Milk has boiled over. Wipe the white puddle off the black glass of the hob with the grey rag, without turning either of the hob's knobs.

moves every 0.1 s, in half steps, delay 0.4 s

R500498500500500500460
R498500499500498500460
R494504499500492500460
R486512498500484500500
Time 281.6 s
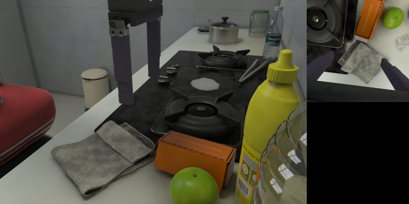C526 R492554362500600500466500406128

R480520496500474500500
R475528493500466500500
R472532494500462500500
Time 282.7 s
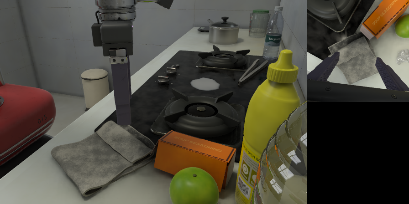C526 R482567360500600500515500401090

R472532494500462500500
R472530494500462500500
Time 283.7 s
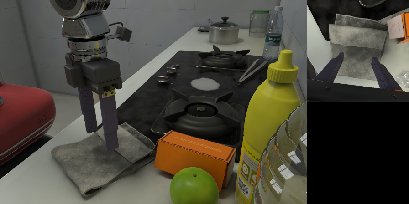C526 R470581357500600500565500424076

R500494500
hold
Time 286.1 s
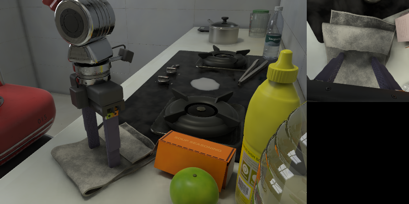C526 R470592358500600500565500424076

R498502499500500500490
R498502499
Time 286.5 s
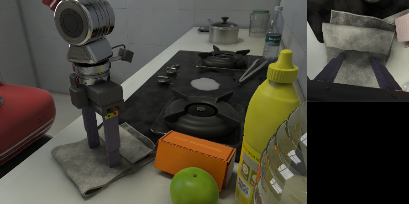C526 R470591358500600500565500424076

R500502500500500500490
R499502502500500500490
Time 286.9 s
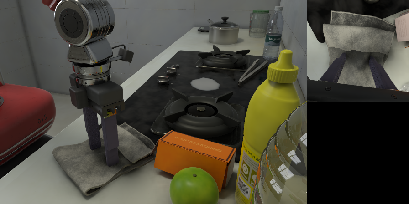C526 R470591357500600500565500424063

R498502499500500500490
R500502500500500500490
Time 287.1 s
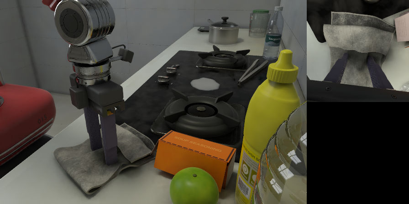C526 R470591357500600500565500424053

R500502500500500500490
R499502502500500500490
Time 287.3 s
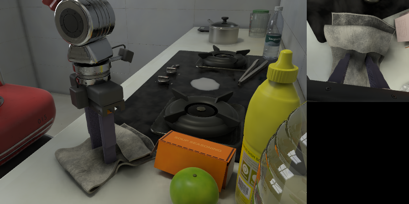C526 R470591357500600500565500424043

R497502501500500500490
R497502501500500500491
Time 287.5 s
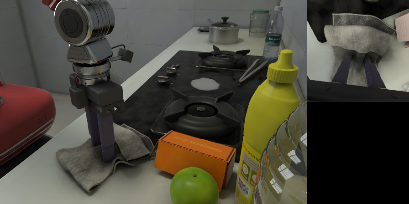C526 R470591357500600500565500424029

R497502501500500500492
R497502501500500500495
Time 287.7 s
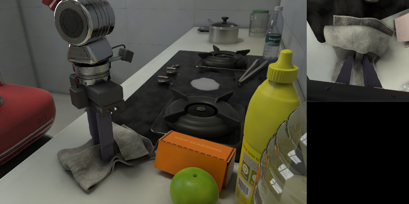C526 R470591357500600500565500424024

hold
hold
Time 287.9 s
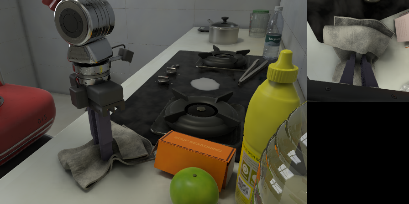C526 R470591357500600500565500424011

hold
hold
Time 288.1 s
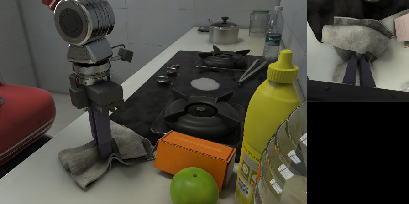C526 R470591357500600500565500424007

R498490504
R501472507
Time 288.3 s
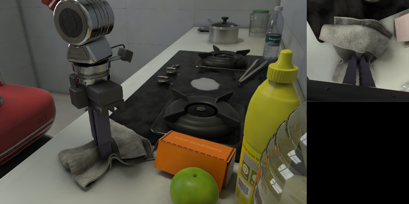C526 R470591357500600499565499424007

R507440509
R511412514
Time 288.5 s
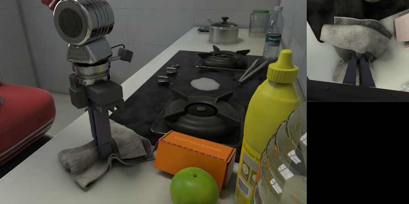C526 R470591357500600499565499424007

R514394523
R521390533
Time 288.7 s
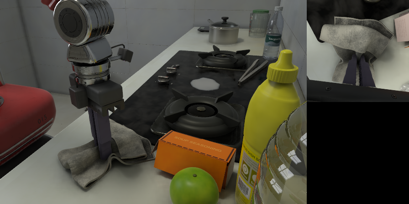C526 R470591358500600500565500424007

R532398547
R544410560
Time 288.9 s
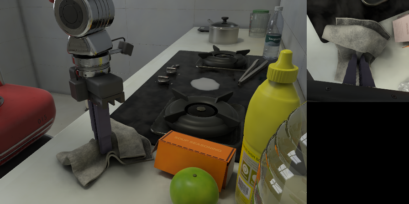C526 R471586358500600500565500424007

R552428575
R559446585
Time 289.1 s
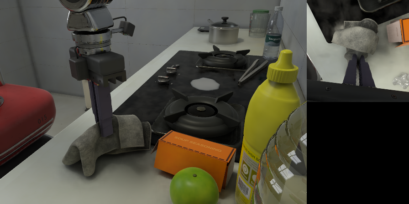C526 R472576360500600499565499424007

R564468593
R567484597
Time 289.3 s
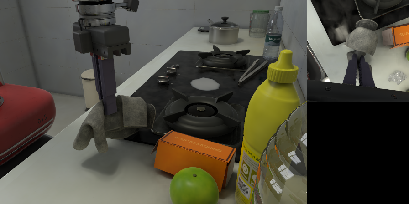C526 R476563366500600499565499424007

R569494598
R569498598
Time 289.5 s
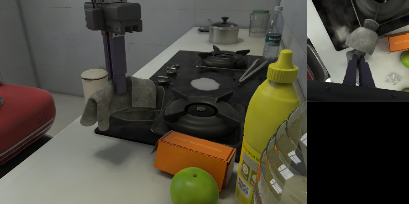C526 R482556374500600499565499424007

R571500598
R568498599
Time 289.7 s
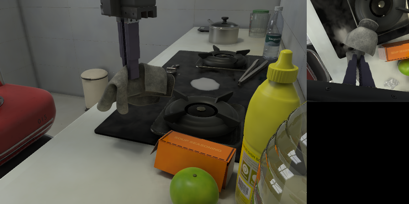C526 R489554383500600499565499424007

R569498598
R569498598
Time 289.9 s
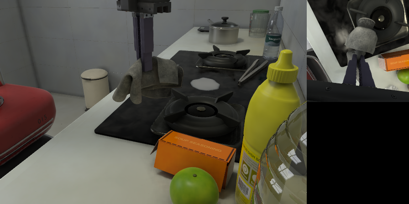C526 R496553393499600499565500424007

R569504598
R568506599503502499500
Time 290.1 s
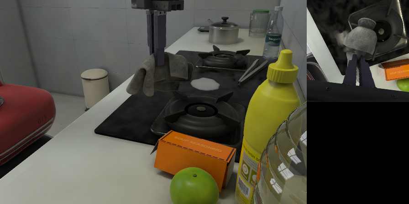C526 R503553403499600499565500424007

R567512597
R568518595
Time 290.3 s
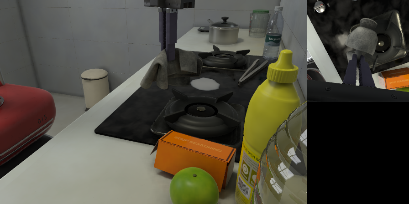C526 R509553410499600499565500424007

R566526594
R566532594
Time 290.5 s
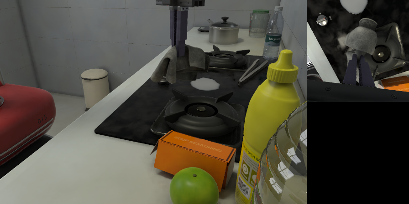C526 R518554423499600499565500424007

R560534587
R552536575
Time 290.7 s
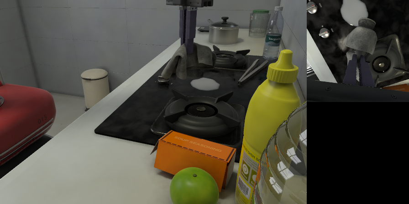C526 R525555432499600499564500424007

R540528554
R526518535
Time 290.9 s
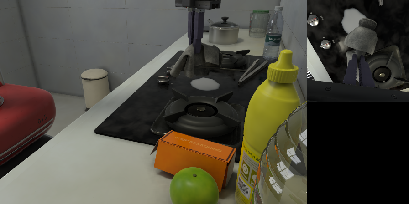C526 R530557440499600500564500424007

R511506516
hold
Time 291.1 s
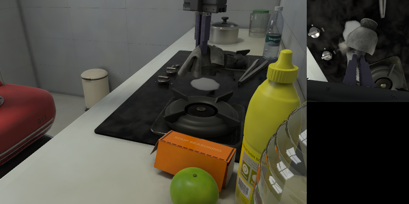C526 R536561449499600500565500424007

hold
R500496500
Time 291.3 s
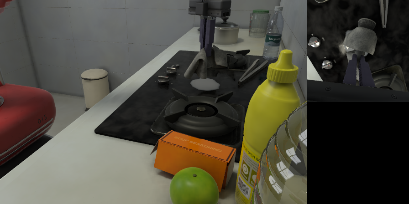C526 R542565455499600500564500424007

hold
hold
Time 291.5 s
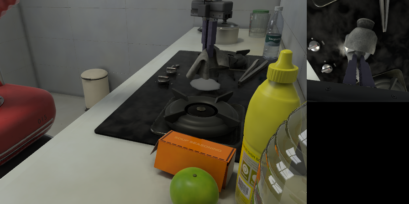C526 R542566457499600500565500424007

hold
hold
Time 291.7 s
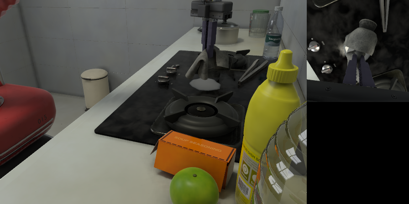C526 R542566457500600500565500424007

hold
hold
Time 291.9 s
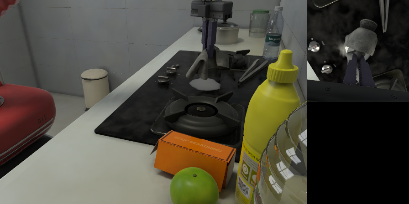C526 R543566457500600500565500424007

hold
hold
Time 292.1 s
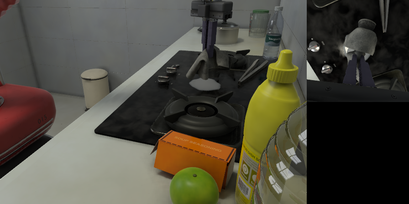C526 R543566457500600500565500424007

hold
R500500500
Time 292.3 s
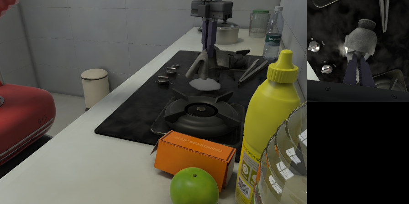C526 R543566457500600500565500424007

R500510500
R500528500
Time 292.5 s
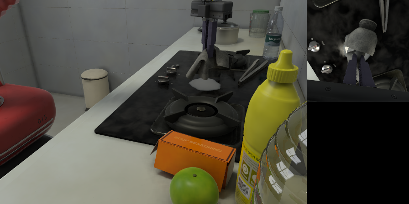C526 R543566457500600500565500424007

R500554500
R500574500
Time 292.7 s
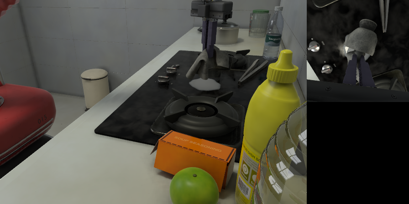C526 R543566457500600500565500424007

R500574500500498500500
R500560500
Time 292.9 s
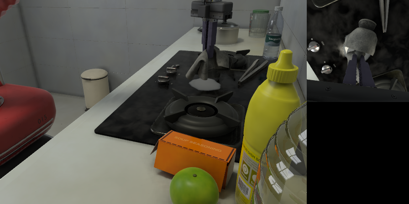C526 R543567457500600500565500424007

R500544500
R502536501
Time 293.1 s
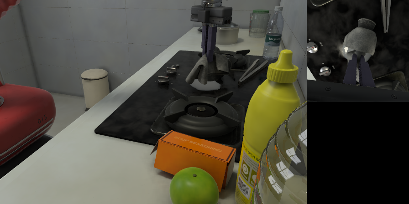C526 R543574457499600500565500424007

R506526507
R511522516
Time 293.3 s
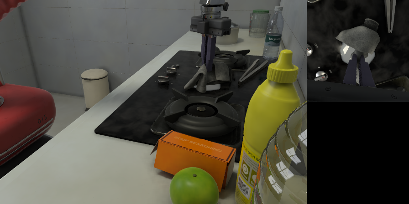C526 R543580457499600500565500424007

R508514527
R502504536
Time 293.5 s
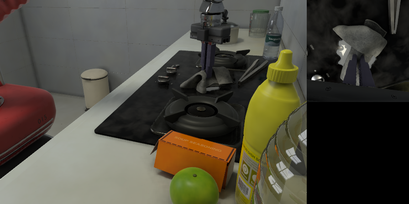C526 R543585457499600500565500424007

R484502541
R464502537
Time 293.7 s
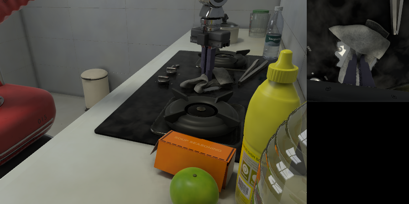C526 R543588457500600500565500424007

R443504515
R435504485
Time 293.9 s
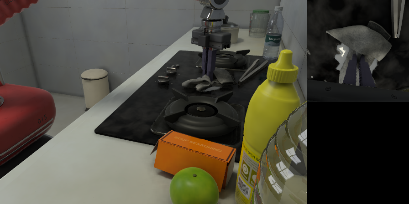C526 R545589460500600500565500424007

R442504453
R460504432
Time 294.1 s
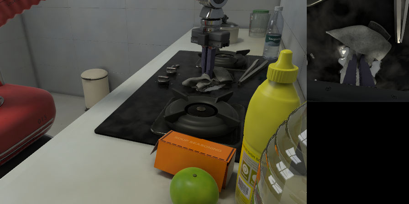C526 R543589464500600500565500424007

R487504420
R511504420
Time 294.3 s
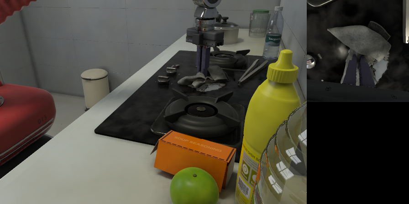C526 R537589465500600500565500424007

R536504428
R555504443
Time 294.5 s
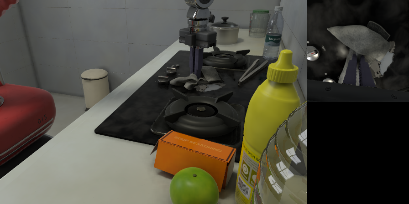C526 R532589460501600500565500424007

R569504467
R576504490
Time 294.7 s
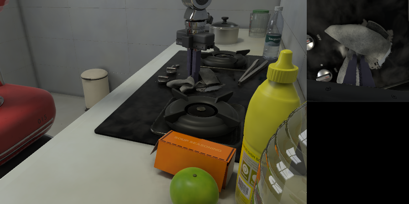C526 R531589455500600500565500424007

R570504520
R557504544
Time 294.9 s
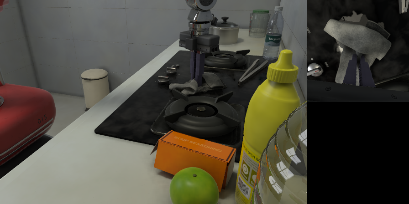C526 R536589446500600501565501424007

R534504567
R511506579
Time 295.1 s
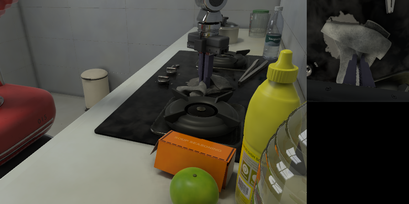C526 R543589443499600500565501424007

R494506585
R481504583
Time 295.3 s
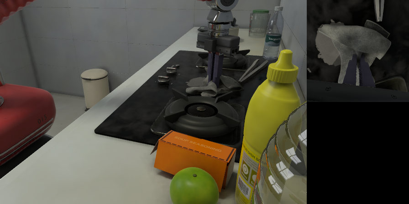C526 R550589446499600500565501424007

R465506576
R449504563
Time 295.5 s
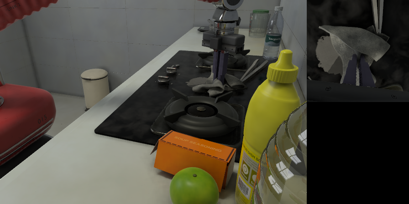C526 R553589452499600500565500424007

R435504535
R426504505
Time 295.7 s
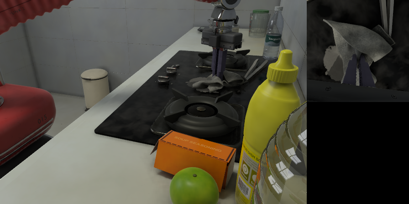C526 R552589459500600500565500424007

R427504473
R435504448
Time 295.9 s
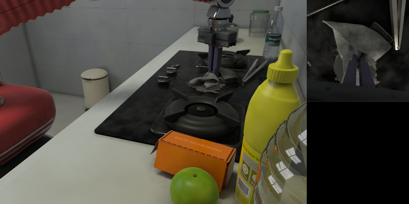C526 R550589466500600499565500424007

R455504428
R473504421
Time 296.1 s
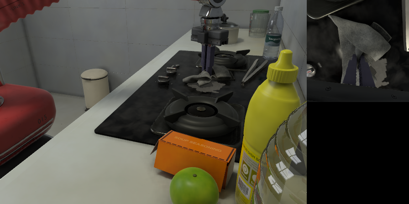C526 R544589471500600500565499424007

R495504417
R512504418
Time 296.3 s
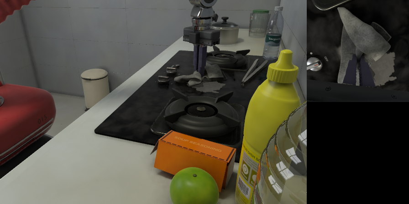C526 R537589469501600500565499424007

R536504426
R556504441
